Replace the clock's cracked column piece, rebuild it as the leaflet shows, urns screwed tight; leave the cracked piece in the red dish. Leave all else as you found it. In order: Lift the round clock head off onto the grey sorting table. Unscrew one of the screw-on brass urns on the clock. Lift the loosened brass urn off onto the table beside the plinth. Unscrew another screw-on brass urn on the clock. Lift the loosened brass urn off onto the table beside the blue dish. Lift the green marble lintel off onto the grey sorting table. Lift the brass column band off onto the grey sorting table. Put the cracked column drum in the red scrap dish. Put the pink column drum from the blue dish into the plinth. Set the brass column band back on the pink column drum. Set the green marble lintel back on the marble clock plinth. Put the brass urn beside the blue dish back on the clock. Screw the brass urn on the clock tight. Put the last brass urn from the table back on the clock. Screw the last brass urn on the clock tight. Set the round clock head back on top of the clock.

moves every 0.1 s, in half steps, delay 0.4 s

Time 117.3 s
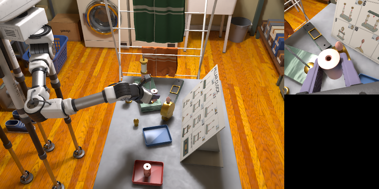C541 R512702486560557556567501426031e388685440

R490448573
R492464560
R494488538
R497508520
R500518507
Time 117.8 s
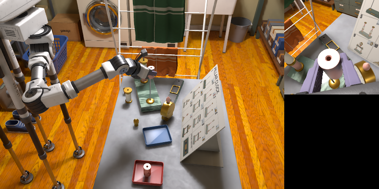C541 R509685507560557556568501426031e392672440

R500520503
R500512500
hold
hold
R501510498497500500500
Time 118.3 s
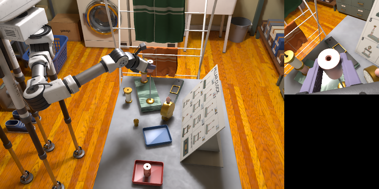C541 R509687512560557556568501426031e393671440

R501518498
R501522498
R500522497
R498520499
R500516500
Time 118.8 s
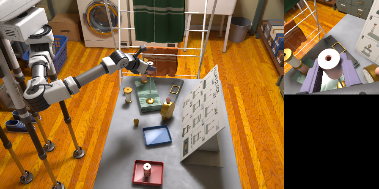C541 R509689512560558555568500427031e393671440

R501510498
hold
R498500499
hold
hold
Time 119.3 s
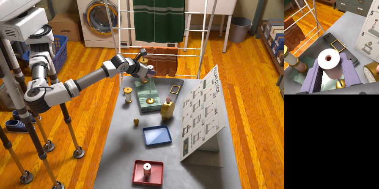C541 R509694512560558556568500427031e393674440

hold
R501508498
R501518498
R500534497
R500548497498500499500
R500564497
R500572497
R500576497
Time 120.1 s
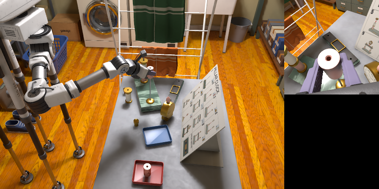C541 R509696512560558556568500427031e393676440

R501576496
R501576496
R501576496
R501570496
R501560496
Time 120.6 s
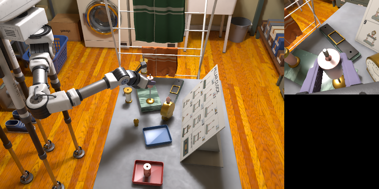C541 R509714512560557556568500427031e391686441

R501544496
R499532494
R499524494
R501518496
R501510496
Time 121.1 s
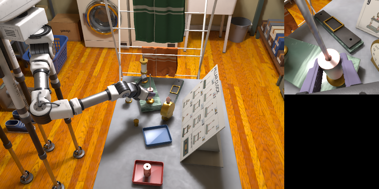C541 R509732512560557556568500427031e390695443

hold
hold
R501506496
R501504496496500502525
hold
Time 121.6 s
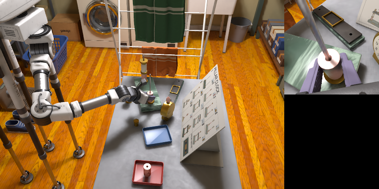C541 R509735512560557556568500427031e390697444

hold
hold
R500498500
R500498500500500500500
hold
R500500500
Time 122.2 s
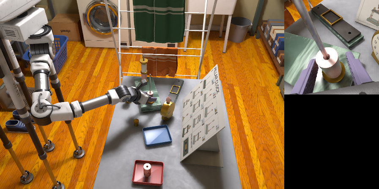C541 R509736511560558555568500427056e390696443

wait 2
R490492493
R479484481
R465472466
R455464460
R453470466500494500500
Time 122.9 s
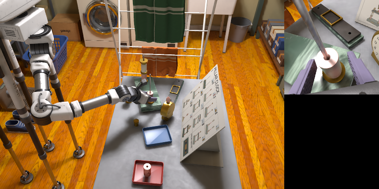C541 R508735511560558555568500427056e389695443

R452484481500486500500
R443508499500476500500
R429526517502468501510
R428538525502466501500
R431542528500470500500
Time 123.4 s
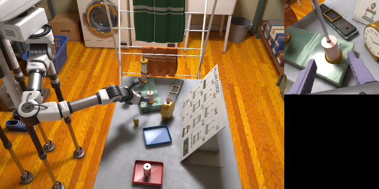C541 R497728503558558558571499430056e377694441

R431544528499482502500
R431542528
R445534519
R463522512
R482510507
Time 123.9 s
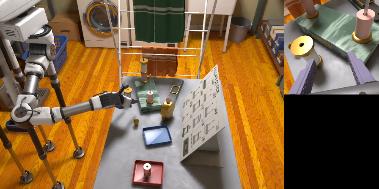C541 R478737509542558570586500449066e366702444

hold
hold
hold
R505508504
R509518512
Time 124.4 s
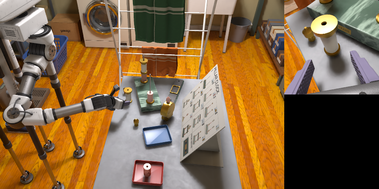C541 R469742512541558570586500450066e358703446

R515530524
R521538536501500498500
R524536541e534528508
R524526541e538522506
R520514533e533512503
R513506523500500500500
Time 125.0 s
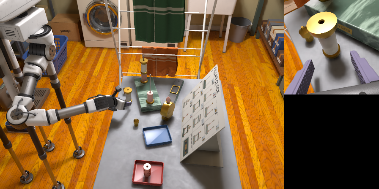C541 R472748517541558571586500450066e363707447

R509504514
R502500501500500500500
hold
R500500500
hold
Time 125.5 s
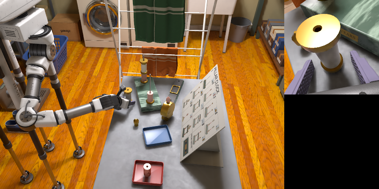C541 R476751523541558571587500450066e368709447

hold
R500498500
R502496501
R505496504
R507500508
R505502506
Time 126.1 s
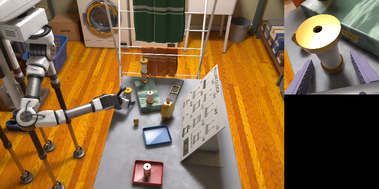C541 R476751523541558571587500450066e369709447

R502500504501500498500
hold
R500500500500500500460
R500500500500500500460
R500500500500500500460
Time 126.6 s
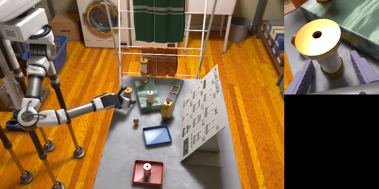C541 R477751524541558571587500450066e370709447

R499500502500500500460
R499500502500500500460
R500500500500500500490
R500500500500500500490
R500500500500500500490
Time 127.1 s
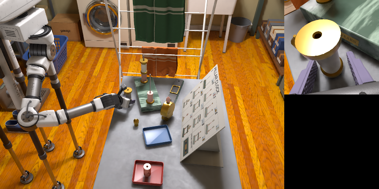C541 R477750524541557571587500450040e370710447

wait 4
R500492500
R500480500
R500462500
R500454500
R500458500
R500470500
